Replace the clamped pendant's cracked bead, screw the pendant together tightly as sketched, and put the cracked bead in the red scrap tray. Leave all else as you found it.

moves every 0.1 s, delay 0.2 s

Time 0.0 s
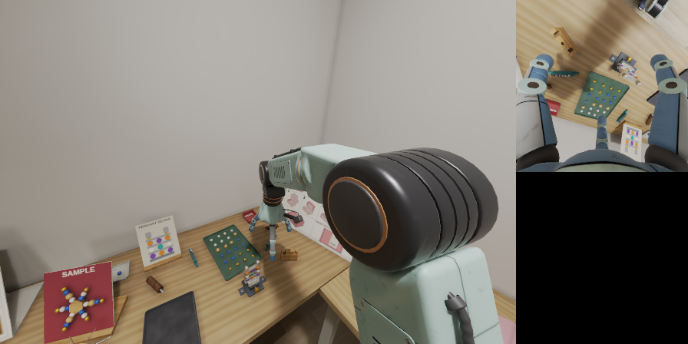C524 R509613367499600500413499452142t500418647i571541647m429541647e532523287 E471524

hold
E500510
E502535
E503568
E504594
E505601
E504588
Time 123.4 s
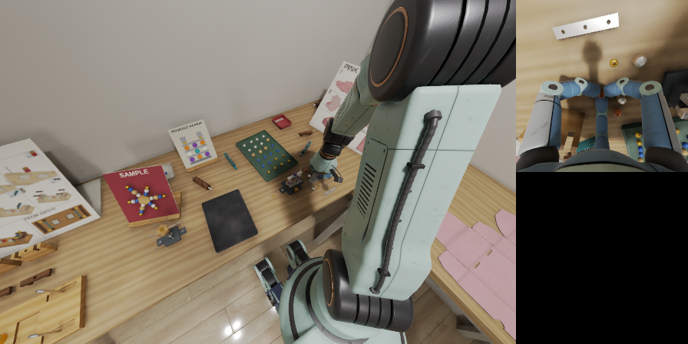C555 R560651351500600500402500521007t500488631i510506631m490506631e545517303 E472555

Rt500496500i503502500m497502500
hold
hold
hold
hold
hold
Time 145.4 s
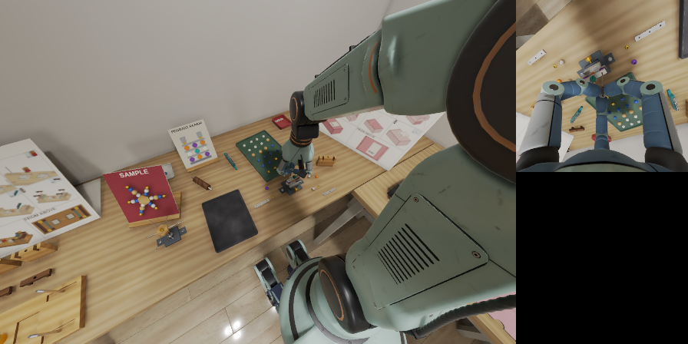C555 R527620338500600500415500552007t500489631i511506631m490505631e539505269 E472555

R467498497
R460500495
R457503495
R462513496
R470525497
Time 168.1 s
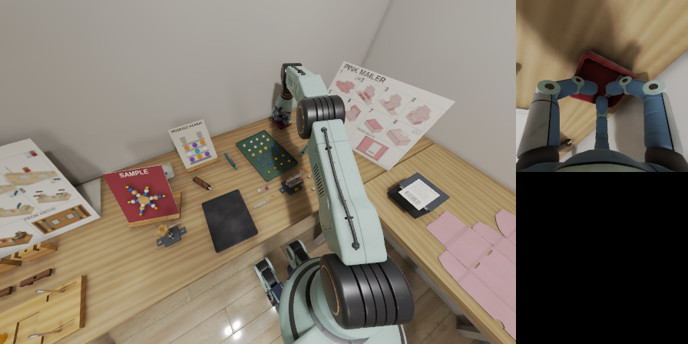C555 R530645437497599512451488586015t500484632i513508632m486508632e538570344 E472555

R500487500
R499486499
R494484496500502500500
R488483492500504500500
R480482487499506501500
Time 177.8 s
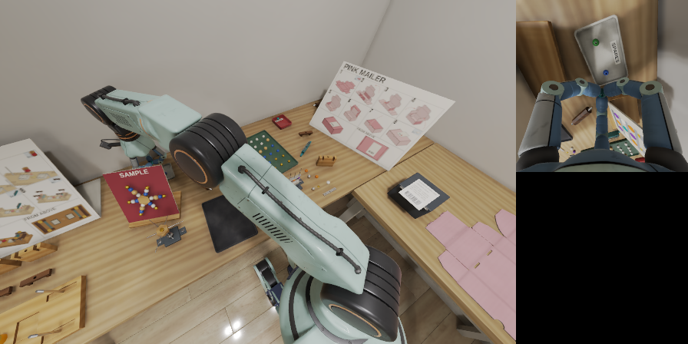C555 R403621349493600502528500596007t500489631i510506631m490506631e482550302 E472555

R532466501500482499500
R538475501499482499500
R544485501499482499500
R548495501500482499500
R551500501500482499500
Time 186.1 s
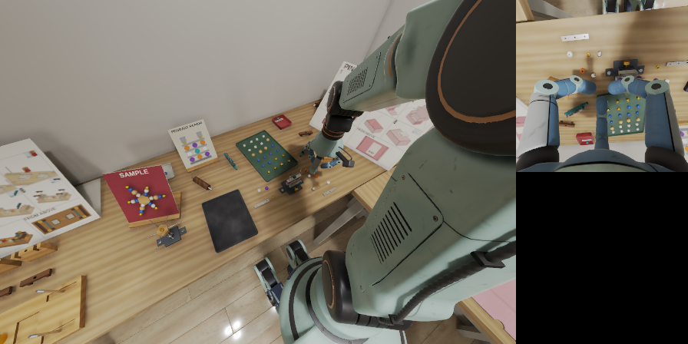C555 R555619342499600497401499514020t500482632i515509633m484509633e540506275 E472555

R534515503502504499500
R522527502501502499500
R510535501
R503537500
R500534500
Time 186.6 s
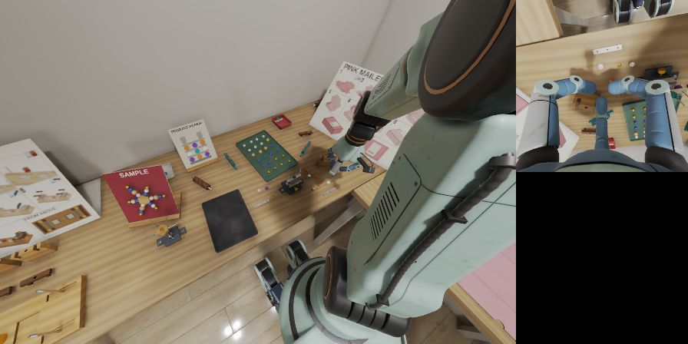C555 R570630344499600500402499520020t500482632i515509633m484509633e544509285 E472555

R499529500
R500523500
R500516500
R500510499
R500504500
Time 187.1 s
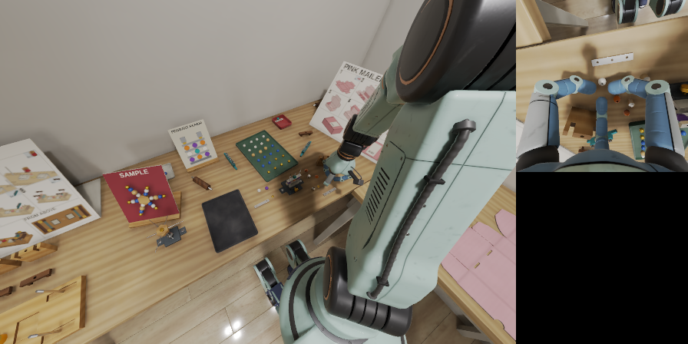C555 R570644344500600500402500520020t500482632i515509633m484509633e547513296 E472555

R500501500
hold
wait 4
R500503500
R500507500
R500508500
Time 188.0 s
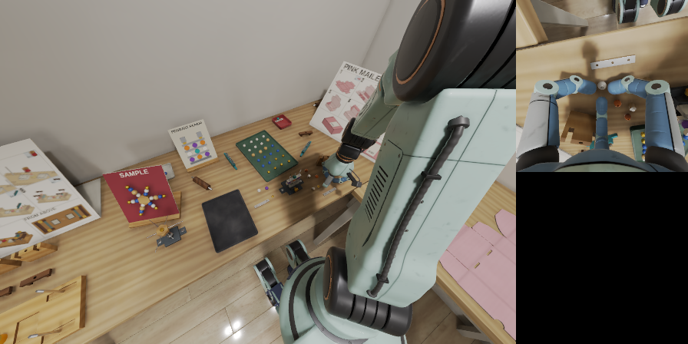C555 R570646344500600500402500520020t500482632i515509633m484509633e548513297 E472555

R500508500
R500507500
R500506500
hold
R500501501
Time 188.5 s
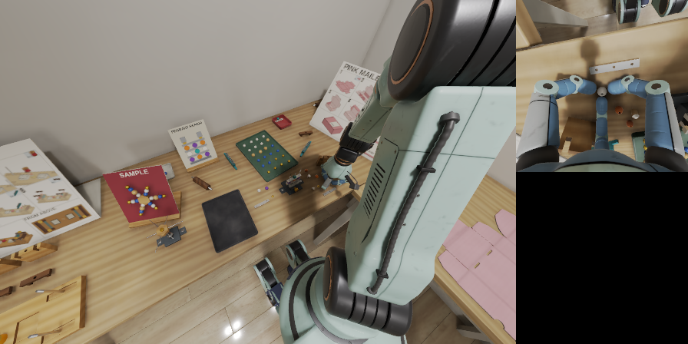C555 R570650344500600500402500520020t500482632i515509633m484509633e549515300 E472555

Rt500505500i496497500m505498500
hold
Rt500505500i496497500m505498500
Rt500504500i495497500m505497500
Rt500501499i497498498m503498498
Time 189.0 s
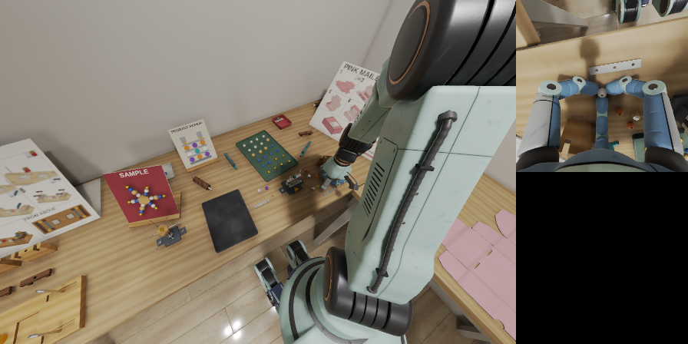C555 R570650344500600500402500520011t500486632i512507633m488507633e549515300 E472555

Rt500506495i490495492m509494492
Rt500510491i485492486m515491486
Rt500512491i484491485m516491485
Rt500511493i485491488m515491488
hold
Ri485492489
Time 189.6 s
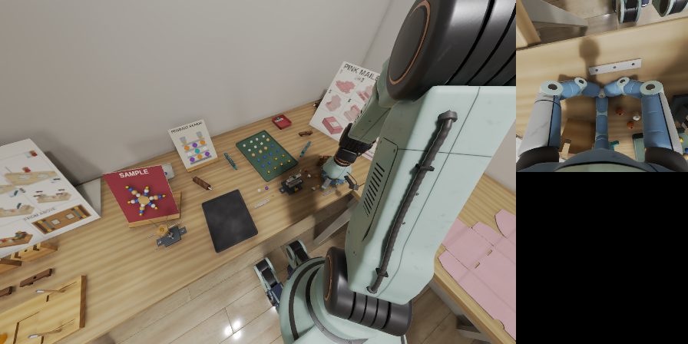C555 R570650344500600500402500520007t500488631i510506631m490506631e549515300 E472555

Rm515492488
hold
hold
R500496500
R500492500
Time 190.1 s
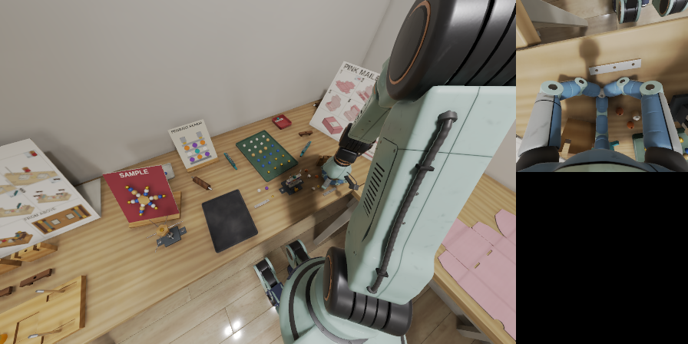C555 R570650344500600500402500520007t500488631i510506631m490506631e549515300 E472555

R500490499
R500489499
R500485500
R500480500
R500473500
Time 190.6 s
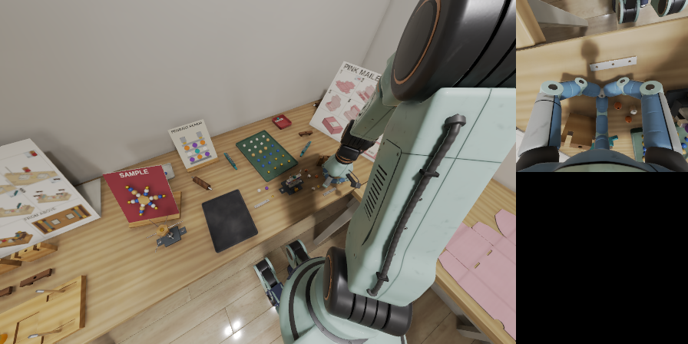C555 R570646344500600500402500520007t500488631i510506631m490506631e548514297 E472555

R500466500
R499461500
R496460500
R487465500500495500500
R476472500500489500500
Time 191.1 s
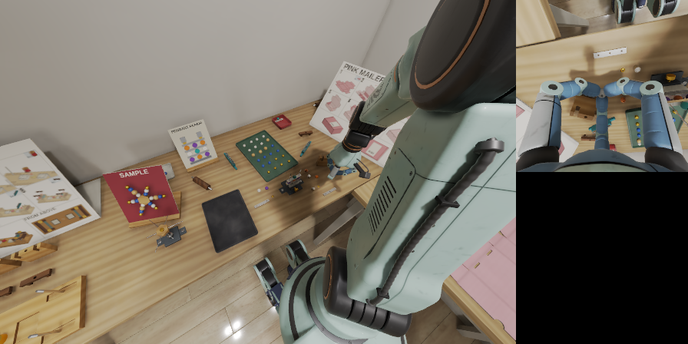C555 R570628344500600500402500520007t500488631i510506631m490506631e543508282 E472555

R465484499499483500500
R458494499499479500500
R457500499500477500500
R461500499500476501500
R467500499500476501500
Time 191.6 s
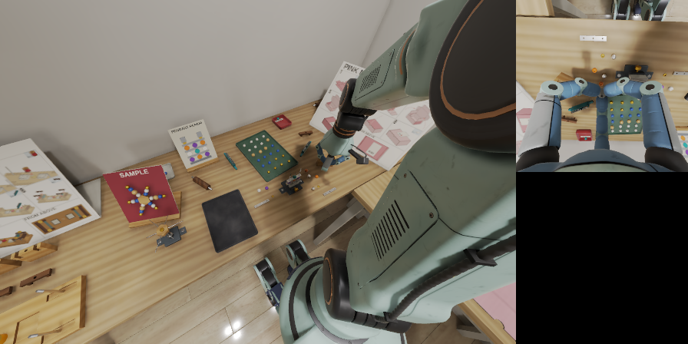C555 R553618343501600500400501493007t500488631i510506631m490506631e539505272 E472555

R473501500500477501500
R480505500500482501500
R488508500500489501500
R494508500500495501500
R498506500500498500500
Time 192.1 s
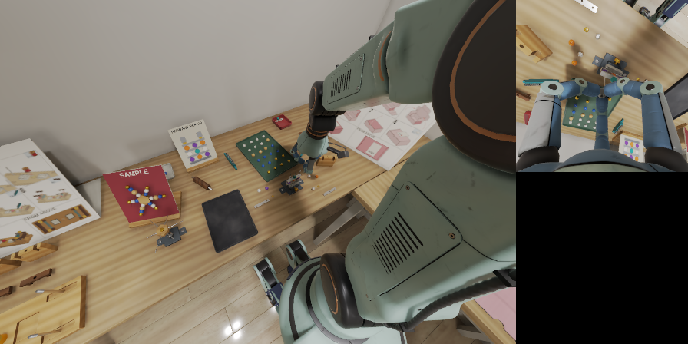C555 R538619343500600500410500455007t500488631i510506631m490506631e539506272 E472555

hold
hold
hold
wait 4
R500502500
R500503500
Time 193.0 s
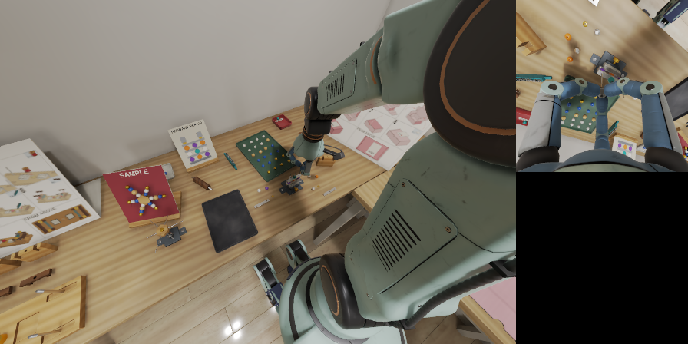C555 R537621343500600500412500453007t500488631i510506631m490506631e539506273 E472555

R500504500
R500504500t500511492i486491489
R500504500
R500504500
R500506500
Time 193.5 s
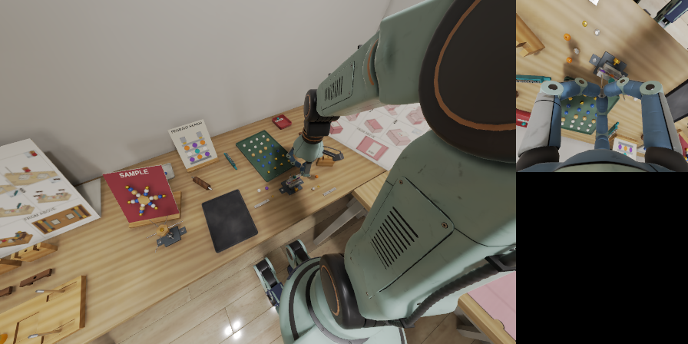C555 R537623343500600500412500453007t500488631i510505631m490506631e539506275 E472555

R500509500
R500512500
R500514500
R500515500
R500515500
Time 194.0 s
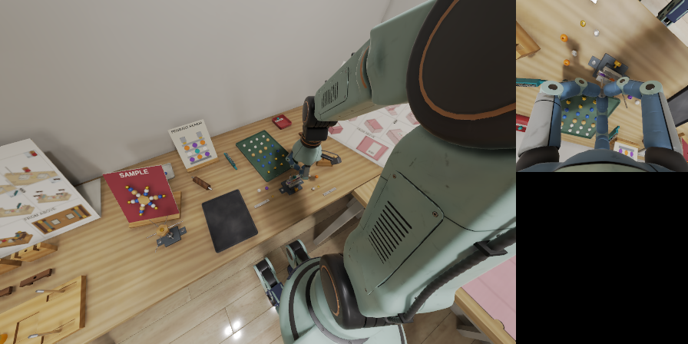C555 R537628343500600500412500453007t500488631i511505631m491506631e539507278 E472555

R500513500
R500510500m514491489
R500506500
hold
hold
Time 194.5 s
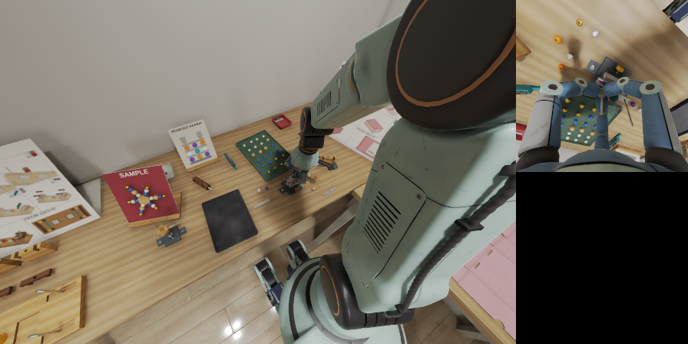C555 R537635343500600500412500453007t500488631i510505631m490506631e538508283 E472555

hold
Rt500506496i492496495m508495495
Rt500499500i499500500m501500500
Rt500498500i502501500m498501500
Rt500496500i503502500m497502500
Ri503501499m497502499
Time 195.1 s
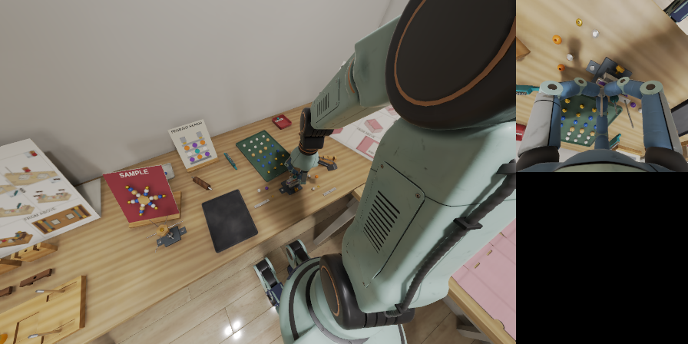C555 R537635343500600500412500453009t500487632i511506632m490506632e538508283 E472555

hold
Rt500499500i502501500m498501500
Rt500499501m498501501
Ri501501501
Rt500499501i501501501
hold
Rt500499500
hold
R500497500
R500492500
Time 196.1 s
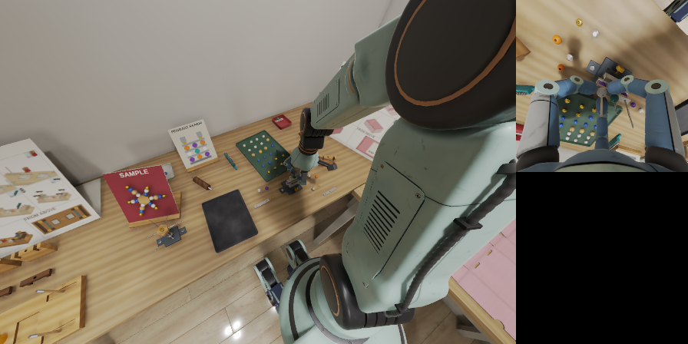C555 R537635343500600500412500453019t500482632i516508632m485509632e538508283 E472555

R500488500
R500486500
R500486500
R500485500
R500485500
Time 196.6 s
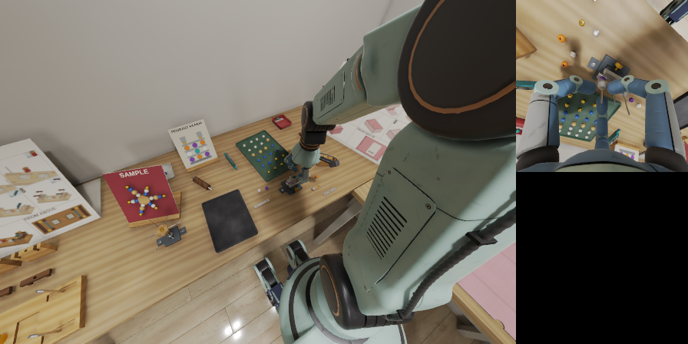C555 R537629343500600500412500453019t500482632i516508632m485509632e539507280 E472555

R500486500
R497486499500502500500
R491487498500506500500
R483490496500515500500
R476495495500525500500
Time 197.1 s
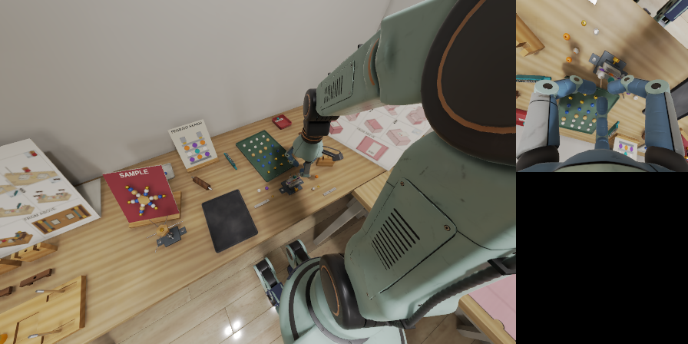C555 R536621343500600500411500455019t500482632i516508632m485509632e539506274 E472555

R468499493500531501500
R461500492500534501500
R457500491500534501500
R455500490500534501500
R456504490500533501500
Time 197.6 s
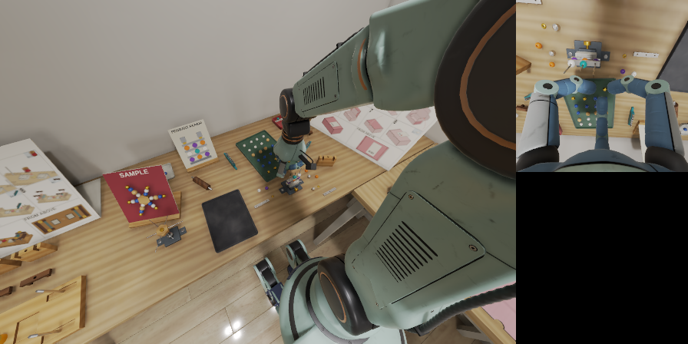C555 R518619338500600500400500510019t500482632i516508632m485509632e539505271 E472555

R461510491500531501500
R471520494500523501500
R483531496500511501500
R494537498
R498537499
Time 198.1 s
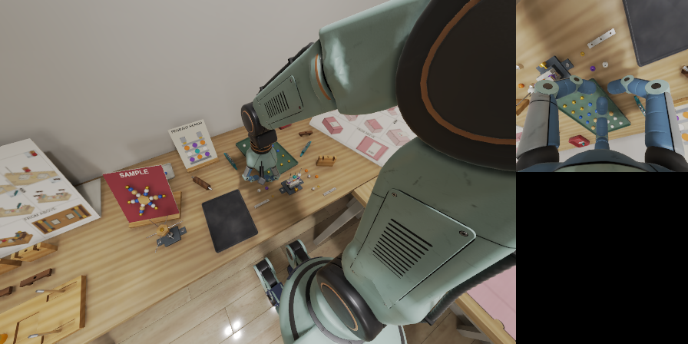C555 R500628334500600500415500553019t500482632i516508632m485509632e534508278 E472555

R500532500
R500526500
R500519500
R500513500
R500508500
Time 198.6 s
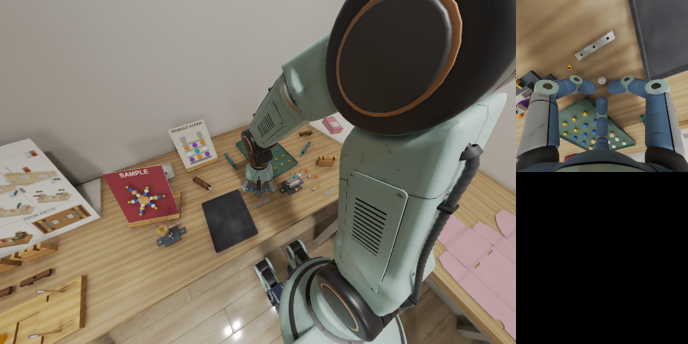C555 R499643334500600500415500553019t500482632i516508632m485509632e528512289 E472555

hold
hold
hold
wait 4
R500503500
R500506500
